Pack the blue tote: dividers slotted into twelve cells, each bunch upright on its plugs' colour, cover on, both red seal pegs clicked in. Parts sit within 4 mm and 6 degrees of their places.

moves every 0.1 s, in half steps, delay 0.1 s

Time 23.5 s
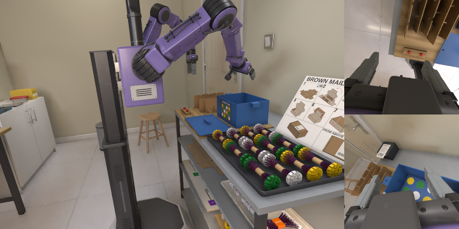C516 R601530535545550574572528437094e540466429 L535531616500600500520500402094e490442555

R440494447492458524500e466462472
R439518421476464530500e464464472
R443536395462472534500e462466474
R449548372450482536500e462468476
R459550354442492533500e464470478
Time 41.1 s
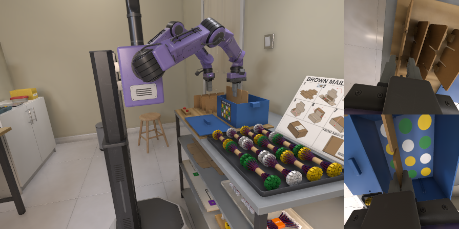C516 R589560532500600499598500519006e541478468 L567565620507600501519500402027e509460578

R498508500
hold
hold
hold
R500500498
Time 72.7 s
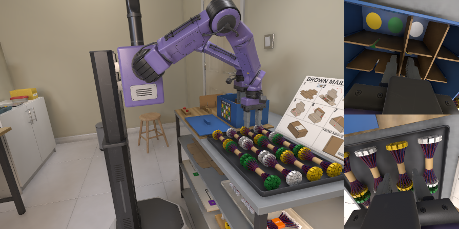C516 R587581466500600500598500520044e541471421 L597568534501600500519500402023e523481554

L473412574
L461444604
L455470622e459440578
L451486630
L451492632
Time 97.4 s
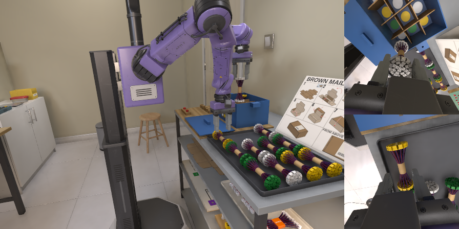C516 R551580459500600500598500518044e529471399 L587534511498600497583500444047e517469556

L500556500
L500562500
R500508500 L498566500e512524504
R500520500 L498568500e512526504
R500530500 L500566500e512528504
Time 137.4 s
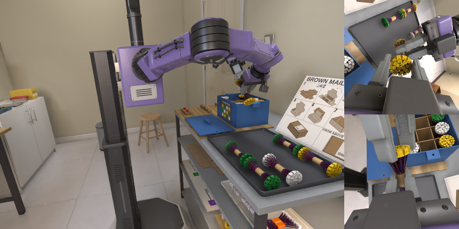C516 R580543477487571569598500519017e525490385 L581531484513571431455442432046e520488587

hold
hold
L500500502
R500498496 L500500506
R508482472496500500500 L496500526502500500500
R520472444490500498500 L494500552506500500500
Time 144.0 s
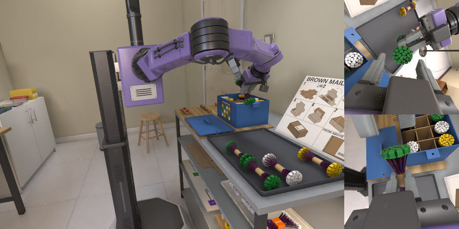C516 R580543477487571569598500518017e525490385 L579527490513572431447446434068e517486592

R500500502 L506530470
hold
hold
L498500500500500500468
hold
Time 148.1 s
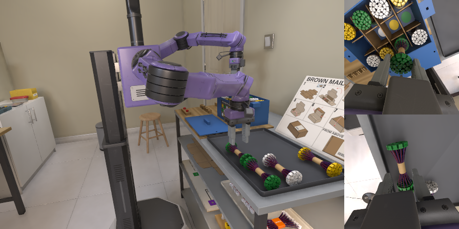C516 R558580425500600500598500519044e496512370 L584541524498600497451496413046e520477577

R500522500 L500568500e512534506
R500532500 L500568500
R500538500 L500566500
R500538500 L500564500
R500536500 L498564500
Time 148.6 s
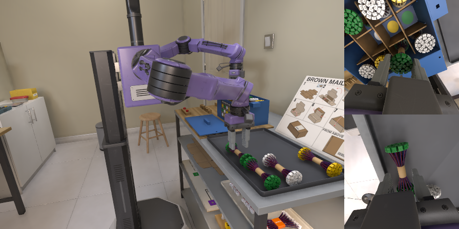C516 R558586425500600500598500520044e498510370 L584556524498600497451496413046e522483578

R500530500 L498554500
R500524500 L498544500
R500520500 L500526500
R500518500 L500514500
R500512500
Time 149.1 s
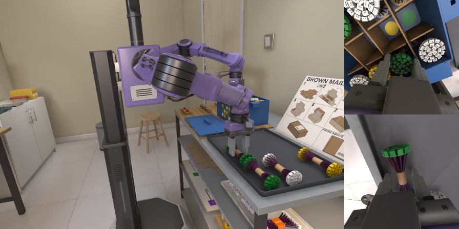C516 R558592425500600500598500519044e501508371 L584566524498600497451496413046e523488577

hold
hold
R500500502500500500464 L500500502500500500510
L500500502500500500507
hold
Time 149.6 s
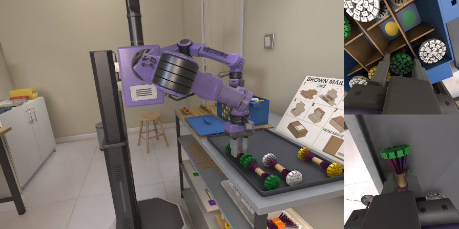C516 R558593425500600500598500519017e502507371 L584566524498600497451496413057e523488577

R498500500 L500500500
R498494500 L500494500
R498470500 L500470498e496490504
R502438502 L498442496498500500500e490478510
R506408512506500502500 L496424484488502496500
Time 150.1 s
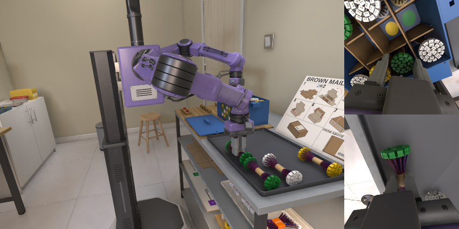C516 R558591425500600500598500520017e501508371 L585564524498600497451496413053e523488577

R510394528512500504500 L492422470478504492515
R522400552522500506500 L490428458468506488500
R531412576530500506500 L488440452464506486500
R539426592538500508500 L490446450462506486500
R543434600542500508500 L490448450462506484500e484508548
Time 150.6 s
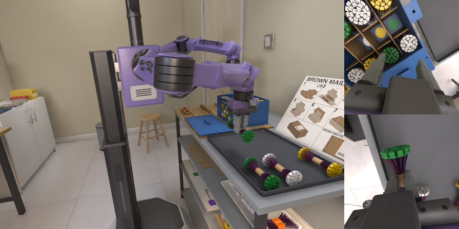C516 R562571435497599513598500519017e501507371 L583548516505597478448484416068e520482584

R543438600544500508500e556446526 L488446448460506484500
R543438600544502508500 L486446448460506486500
R543438602544502508500 L488446448460506486500
R545436602544502506500 L488444448462506486500
R545436600546502506500 L488446448462506484500
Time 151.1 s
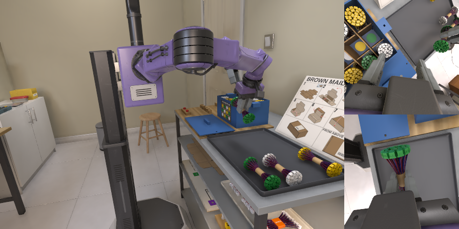C516 R571557456491590543598501519017e513495376 L580537505514586451441467426068e516484593

R545436598544502506500 L486446450462506484500
R541440590542500506500 L488450450462504486500
R535448578536500506500 L490460448466504488500
R524466552524500504500 L496486450476504492500e508532500
L500512448486504494500
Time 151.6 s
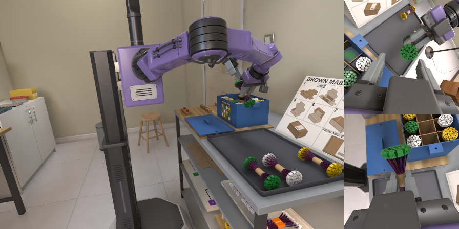C516 R580544475487573567598500519017e523489384 L578527494520568430435456438068e514488598

L504530450
L506536456
L504526472
L502514488
hold
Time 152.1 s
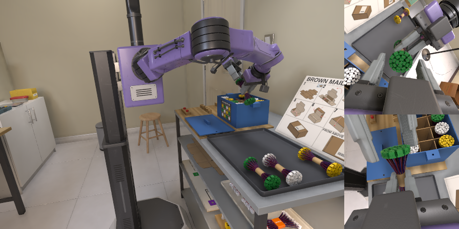C516 R581543477487571569598500519017e525489386 L579532485520565427433455441068e518492593

L498502502498500500468
L498500500
hold
hold
hold
L498500500500500500500
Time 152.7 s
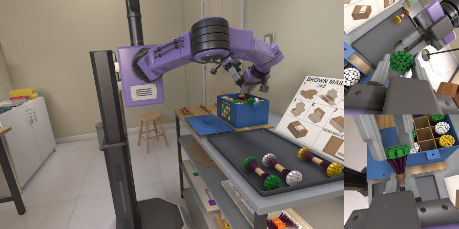C516 R581543477486571569598500519017e525489386 L579532485521565427433454441048e518493593

hold
hold
R500500500500502500527
hold
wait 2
R500496496 L500498504
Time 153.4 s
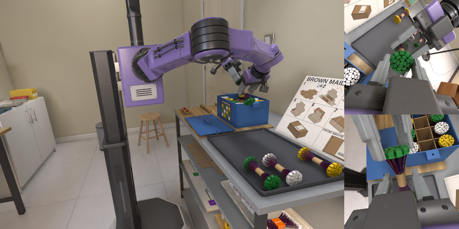C516 R581543477487571570598500518044e525489385 L579533485520565427433454441048e518493593

R502482474498500500500 L500498524502500500500
R503468444494500500500 L502498546508500502500
R495482410486500498500 L513500558518500504500
R485508388476500496500 L526500554530500506500e502476486
R477538374468500494500 L540500546538500508500
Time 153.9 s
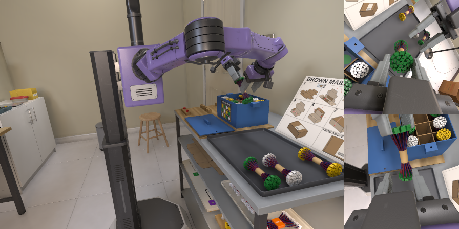C516 R580540467488574566598500518044e521490382 L580533492520569431434457439048e517491596

R475552368464498494500 L546498540542500510500
R473558368464498494500 L546498540542500510500
R471558370462498494500 L546496542542500508500
R471556372462500494500 L546496544542500508500
R469556372462500494500 L546494544542500508500
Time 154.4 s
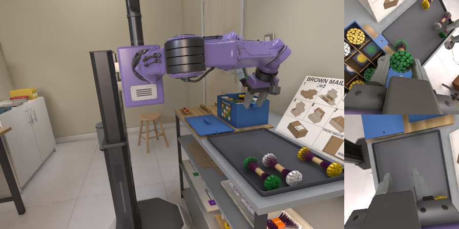C516 R575551439492589545598500519044e508498373 L589532501514588455436473428048e520484585

R471556368462500494500 L546494542542500508500
R471556368462500494500e438562485 L546494540542500508500
R473554368462500494500 L542494538538500508500
R471554368462500494500 L536496534534500506500
R471560372462498494500 L522498524522500504500
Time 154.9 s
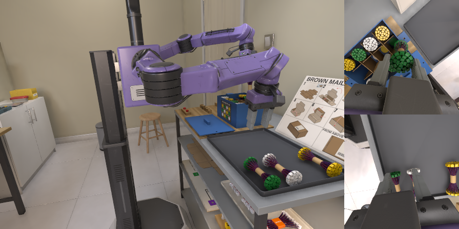C516 R569562411497598521598500519044e494512369 L599531510507598483437491423048e523482565

R473568382464500494500
R481578414472500496500
R486582448 L500500502
R494562476
hold
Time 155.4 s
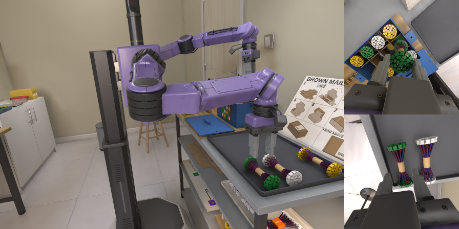C516 R565578392500600501598500519044e484521369 L601531512506599490437496422048e524484557

hold
hold
hold
hold
L500516500
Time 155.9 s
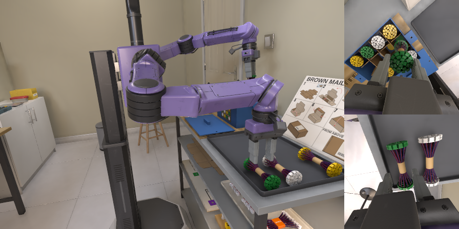C516 R564580391500600501598500519044e483522369 L601531512506599490437496422048e524484557

L500534500
L498546500
L498550502500502500500e508524516
L498556500
R500502500 L500562500
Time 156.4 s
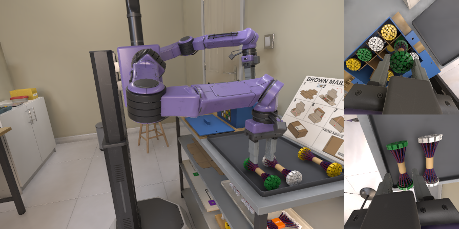C516 R564580391500600501598500519044e483522369 L601539513506599490437496423048e525486559

R500512500 L500568500
R500522500 L500568500
R500532502 L500568500
R500538502 L500564500
R500538500 L500564502
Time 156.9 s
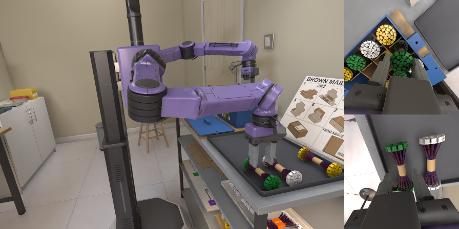C516 R565584391500600500598500519044e484522369 L601553512505599490436496423048e526492561

R500536500 L498562500
R500530500 L498556500
R500524502 L500544500
R500520500498500498500 L500528500
R500516500
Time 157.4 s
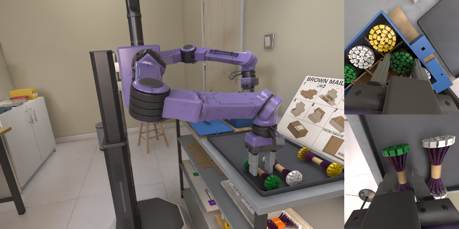C516 R565591391500600500598500519044e485521369 L601565512505599490436496423048e527497561

R498512500
hold
hold
R500500502500500500464 L500500500500500500510
L500500500500500500505
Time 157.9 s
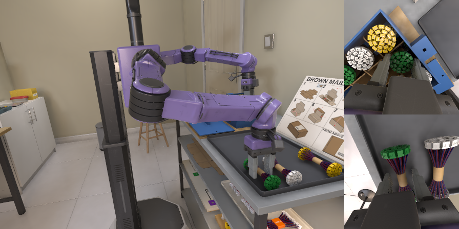C516 R564593391500600500598500519041e485521369 L601566512506599490436496423053e527498561

hold
hold
R500494500 L500496500
R500464500e492510502 L498480500
R500428504502500500500 L498458500
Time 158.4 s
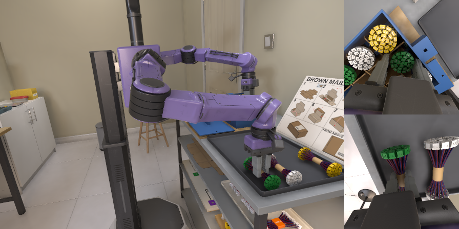C516 R565593391500600500598500519017e485521369 L601566512506599490436496423053e527498560

R504398524506500502500 L492436496494500500500e496472520
R508390552514500504500 L484424490488500498515e494462536
R515404586522498506500 L476426482480500498500e490464554
R521424614528498506500 L470436474474500496500
R523440630534500506500 L464444470468500496500
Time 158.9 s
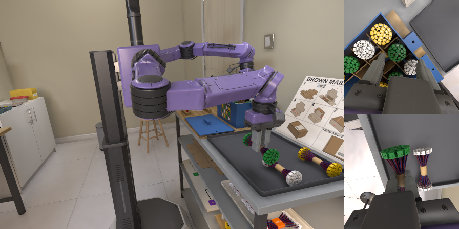C516 R566573401499600508598500519017e487519369 L598552510507598482436491423068e526492566

R523448638536500506500 L462446468468500496500
R523448640538500506500 L460446468466502498500
R525448640536500508500 L460446466468502498500
R525448640538500508500 L462446468466502496500
R527446640538502508500 L462444468468500496500
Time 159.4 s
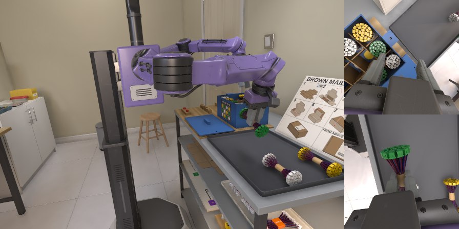C516 R572562430493594533598500519017e500507370 L590541503510591460435475428068e522487579

R525446640538502506500 L462444470468500496500e482504552
R525446638536502506500 L460446468468502496500
R525446638536502506500 L462448468468502496500
R525446636536502506500 L464450468468502498500
R525450628536500506500 L472466464474500498500
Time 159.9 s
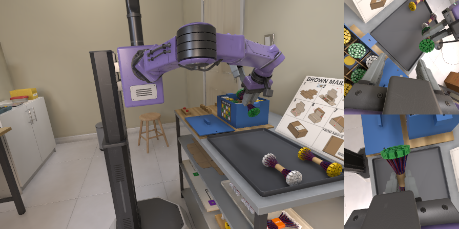C516 R577550459489582556598501519017e515492378 L582529496513579440434461436068e518487590

R521456610532500504500 L480486462480500498500
R515470574522502502500 L490508460488500498500
L498522462
L502530464
R500500502 L504530466498500500500
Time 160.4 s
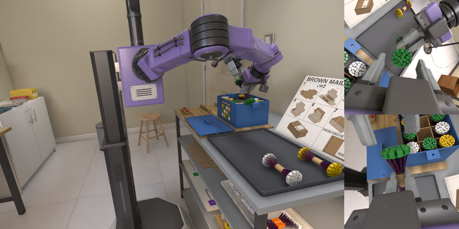C516 R580543477487571569598500518017e525488386 L579528488513571431433455441068e518489592

L502522478
hold
hold
L500500500500500500468
hold
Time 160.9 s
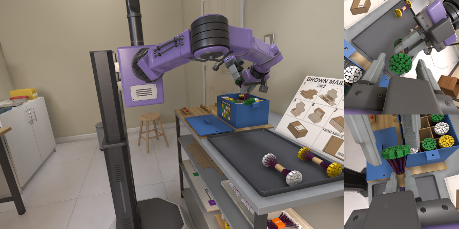C516 R580543477487571569598500518017e525488386 L579532484513571430433454441068e520490588

hold
hold
hold
hold
R500500500500500500527
hold
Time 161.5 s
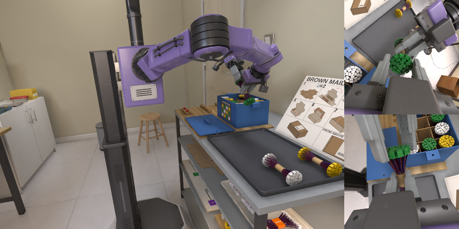C516 R580543477487571570598500518017e525488386 L580532484513571431433455441048e520490588

hold
hold
R504490488 L498498516
R510472462498500500500 L496498540504500500500e488508530
R523472432490500498500 L499500572512500502500e482498538
R537494408480500496500 L507502598524500504500e480482532
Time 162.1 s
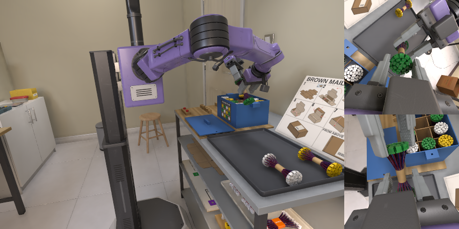C516 R581542475487571569598500518044e524488385 L579532487513571431433455441048e519490590

R547524394472500494500 L517500616534500506500e480466522
R557546387466500494500 L525500624542500506500e484462510
R559554385462500494500 L529498626546500508500e488462500
R559558385462500494500 L529498628548500508500e490464494
R559558385462500494500 L527498628548500506500e494464488
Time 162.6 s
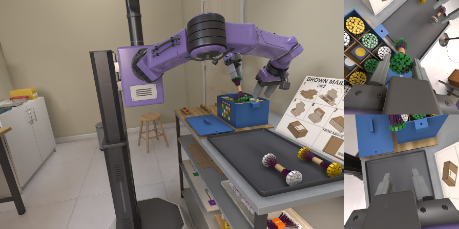C516 R591546453490583555598500518044e523487384 L583532510510586449435468432048e515485595

R559558385462500494500 L527498630548498506500e496468486
R561556385460500492500 L527496628548498506500e498472482
R559556385460500492500 L529494628548498506500e502476478
R561556385460498492500 L527494624546500506500e504482478
R559556385462500492500 L525494614542500506500e506486478
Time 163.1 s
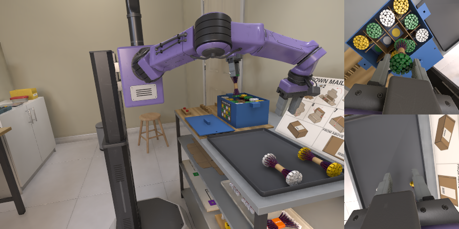C516 R603558429494595530598500518044e528487389 L589532537506598481436489424048e514479592

R559558387462500492500 L517496588534500506500e506492480
R557564393464500492500 L510496552
R547574410470500494500
R531584440480500496500
R516574468488500498500
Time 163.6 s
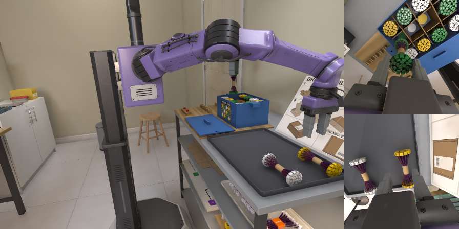C516 R615571406499600505598500518044e536491396 L592531554502600502437503423048e515477589

R506548488
hold
hold
hold
hold
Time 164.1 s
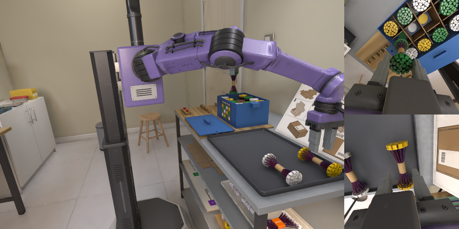C516 R617580402499600500598500518044e539496399 L592531554502600503437504423048e515477589

L500518500
L500534500
L500548500
L500550498500502498500
L500556498
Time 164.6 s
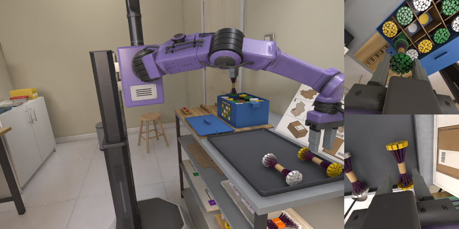C516 R617580402500600500598500518044e539496399 L592535554502600503437504423048e516479590

R500502500 L498562500
R500512500 L500566500e508532508
R500522500 L500568500
R500532500500498500500 L500568500
R500538500 L500566500
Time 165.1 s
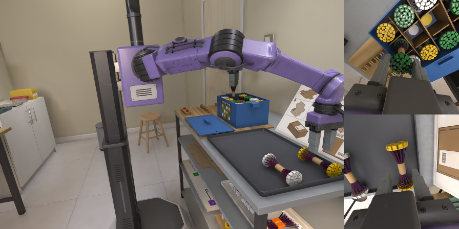C516 R617582402500600500598500518044e539496400 L592549554503600503436504423048e517484591

R500538500e504524504 L498564500
R500536500 L498562500
R500530500 L498556500
R502524502 L500544500
R500520502 L500528500
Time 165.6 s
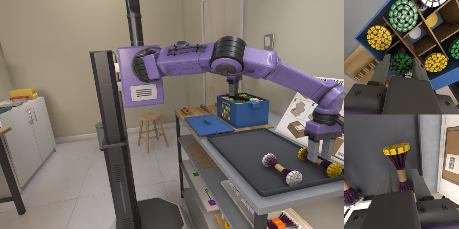C516 R618590401500600500598500519044e541501401 L592563554503600503436504423048e518490592

R500518500
hold
hold
R500502500
R500500500500500500464 L500500500500500500510
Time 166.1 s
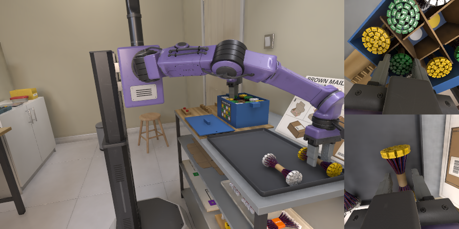C516 R618593402500600500598500519044e542503402 L592566554503600503436504423048e519491591

L500500500500500500506
hold
hold
R498494500 L500496500
R498464500 L500474500e498496504
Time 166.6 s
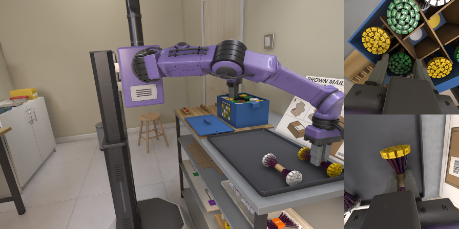C516 R618593401500600500598500519017e542503402 L592566554503600503436504423054e519491591

R498430504 L498450496498500500500
R490402520506500500500 L492430478492498500500
R478392544512500502500 L486424456482498498514
R461404574522500504500e460452460 L481430430474498498500
R449422598528500506500e460466460 L479440414468498498500
